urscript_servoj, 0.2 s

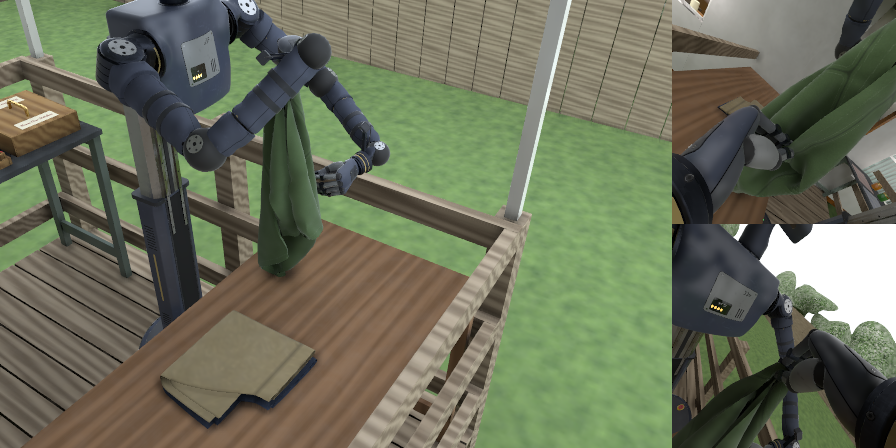R joints 70 17 -40 88 132 -102 -51, 390 -14 639, -37 33 -87, -65 57 50, 0, tips 15 42 124, 21 50 126, 5 48 126, -12 47 122, -28 49 109. L joints 41 30 -63 64 139 -79 -24, 419 56 311, -84 -52 -17, -53 85 0, 0, tips 15 -38 125, 21 -50 126, 5 -48 126, -12 -47 122, -28 -49 109. Torso joints 939. Base. Camera 1187 -1194 1224, -39 71 -59, 87 49 2
servoj([1.2205, 0.2887, -0.6941, 1.5293, 2.3041, -1.7865, -0.8978]) # right
rq_move(255) # right
set_thumb([0.015, 0.042, 0.124]) # right
set_index([0.021, 0.050, 0.126]) # right
set_middle([0.005, 0.048, 0.126]) # right
set_ring([-0.012, 0.047, 0.122]) # right
set_little([-0.028, 0.049, 0.109]) # right
servoj([0.7143, 0.5288, -1.1034, 1.1105, 2.4229, -1.3808, -0.4240]) # left
rq_move(255) # left
set_thumb([0.015, -0.038, 0.125]) # left
set_index([0.021, -0.050, 0.126]) # left
set_middle([0.005, -0.048, 0.126]) # left
set_ring([-0.012, -0.047, 0.122]) # left
set_little([-0.028, -0.049, 0.109]) # left
set_torso([0.939])
set_base([0.000, 0.000, 0.0000])

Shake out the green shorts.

servoj([1.2201, 0.2917, -0.6928, 1.5312, 2.3039, -1.7849, -0.8963]) # right
set_thumb([0.021, 0.083, 0.099]) # right
set_index([0.018, 0.024, 0.112]) # right
set_middle([0.006, 0.034, 0.117]) # right
set_little([-0.028, 0.050, 0.109]) # right
servoj([0.7170, 0.5300, -1.1025, 1.1120, 2.4206, -1.3805, -0.4255]) # left
set_thumb([0.022, -0.083, 0.098]) # left
set_index([0.018, -0.025, 0.112]) # left
set_middle([0.005, -0.034, 0.118]) # left
set_ring([-0.012, -0.048, 0.122]) # left
set_little([-0.028, -0.050, 0.109]) # left
set_base([0.000, 0.000, -0.0005])
